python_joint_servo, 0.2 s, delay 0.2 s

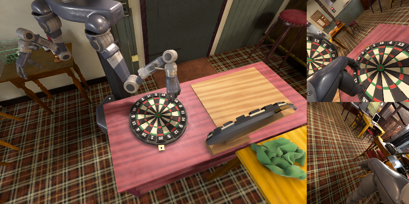R joints 90 22 -69 141 32 -107 5, 334 -266 185, 0 0 -100, 100 0 0, 96, tips 15 -12 123, 21 106 124, 4 106 125, -13 107 122, -28 104 102. L joints 89 37 25 95 23 -115 -60, 68 625 160, 0 0 -100, -79 -62 0, 45, tips 15 -16 125, 23 -77 126, 6 -77 125, -10 -40 66, -21 -39 60. Torso joints 600. Base. Camera 579 832 887, -49 -31 -82, -50 87 -3
right.servo_j([1.579, 0.387, -1.202, 2.468, 0.554, -1.871, 0.087])
right.gripper.move(0.096)
right.move_thumb(0.015, -0.012, 0.123)
right.move_index(0.021, 0.106, 0.124)
right.move_middle(0.004, 0.106, 0.125)
right.move_ring(-0.013, 0.107, 0.122)
right.move_little(-0.028, 0.104, 0.102)
left.servo_j([1.557, 0.645, 0.431, 1.652, 0.398, -2.015, -1.053])
left.gripper.move(0.045)
left.move_thumb(0.015, -0.016, 0.125)
left.move_index(0.023, -0.077, 0.126)
left.move_middle(0.006, -0.077, 0.125)
left.move_ring(-0.010, -0.040, 0.066)
left.move_little(-0.021, -0.039, 0.060)
torso.move(0.600)
base.move(0.000, 0.000, 0.000)

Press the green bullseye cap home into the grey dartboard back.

right.servo_j([1.584, 0.382, -1.207, 2.468, 0.550, -1.869, 0.083])
left.servo_j([1.610, 0.654, 0.383, 1.632, 0.430, -2.010, -1.045])
left.gripper.move(0.046)
left.move_index(0.023, -0.077, 0.125)
left.move_little(-0.021, -0.039, 0.059)
